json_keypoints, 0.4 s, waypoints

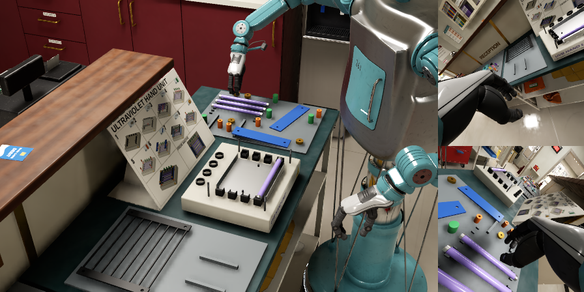R 387 -485 106, 0 1 -100, 58 81 1, 22, tips 15 28 125, 24 65 126, 6 65 125. L 349 440 203, 0 0 -100, -98 18 0, 30, tips 15 -24 124, 23 -69 125, 7 -70 125. Base. Camera 845 1267 1070, -18 -81 -56, -97 23 -2
{"right": {"points": [386.5, -485.6, 226.3, 374.7, -502.1, 106.2, 399.3, -468.0, 106.4], "thumb": [14.6, 28.0, 124.8], "index": [23.7, 65.0, 125.6], "middle": [5.9, 65.2, 125.3]}, "left": {"points": [349.5, 440.6, 323.0, 324.7, 444.8, 203.0, 374.1, 435.9, 203.0], "thumb": [14.8, -24.1, 124.3], "index": [23.5, -68.9, 125.3], "middle": [6.8, -69.6, 125.1]}, "base": [0.0, 0.0, 0.000]}

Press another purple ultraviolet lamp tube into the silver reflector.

{"right": {"points": [387.0, -486.5, 188.6, 374.9, -504.0, 68.6, 399.1, -469.6, 68.5], "thumb": [14.8, 28.0, 124.9], "index": [23.3, 64.8, 125.6], "middle": [5.8, 64.9, 125.2]}, "left": {"points": [349.2, 440.7, 323.1, 324.7, 444.9, 203.1, 373.6, 436.0, 203.1], "thumb": [15.0, -24.8, 124.2], "index": [23.4, -69.1, 125.2]}, "base": [-0.1, 0.1, 0.000]}
